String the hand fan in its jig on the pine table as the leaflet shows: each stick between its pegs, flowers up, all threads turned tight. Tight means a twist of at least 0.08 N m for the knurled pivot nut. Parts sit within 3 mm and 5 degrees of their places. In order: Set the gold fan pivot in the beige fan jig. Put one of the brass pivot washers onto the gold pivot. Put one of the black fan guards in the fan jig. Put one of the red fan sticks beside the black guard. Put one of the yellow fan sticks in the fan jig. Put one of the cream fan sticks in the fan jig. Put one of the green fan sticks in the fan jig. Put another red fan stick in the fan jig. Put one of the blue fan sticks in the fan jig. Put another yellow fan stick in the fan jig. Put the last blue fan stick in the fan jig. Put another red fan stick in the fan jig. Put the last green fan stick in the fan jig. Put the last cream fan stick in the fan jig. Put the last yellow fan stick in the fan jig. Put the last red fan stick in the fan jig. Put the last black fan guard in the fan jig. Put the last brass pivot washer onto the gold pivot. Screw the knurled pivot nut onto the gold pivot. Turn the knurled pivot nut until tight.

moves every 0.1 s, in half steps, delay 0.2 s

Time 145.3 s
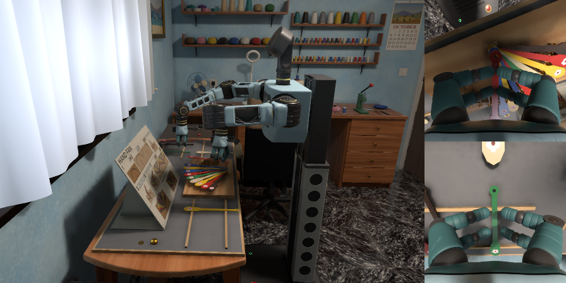C519 R458659669501600499497499400013t519485609i519515609m481515609r481485609e525580697 L510649590496599486464486408001t519509608i519492608m481491608r481509608e505576524

hold
hold
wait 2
R503498497 L501500496
hold
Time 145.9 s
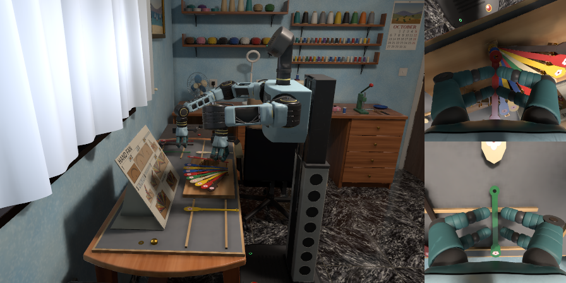C519 R458660669500600499497499400013t519485609i519515609m481515609r481485609e525580697 L510649590495599487464486408001t519509608i519492608m481491608r481509608e505576524

hold
R503498497
hold
hold
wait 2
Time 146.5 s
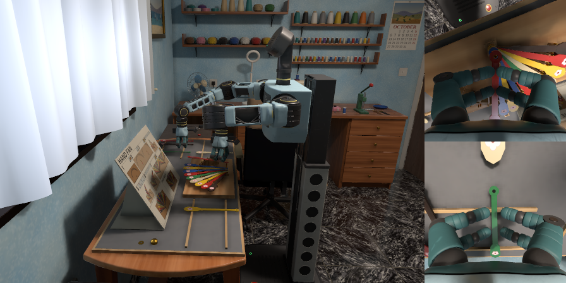C519 R458660668500600499497499400013t519485609i519515609m481515609r481485609e525580697 L510649590495599487464486408001t519509608i519492608m481491608r481509608e505576523

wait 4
L500500497
L498502499
L498506499
L501508498
L501510498
L501510498
L501510498
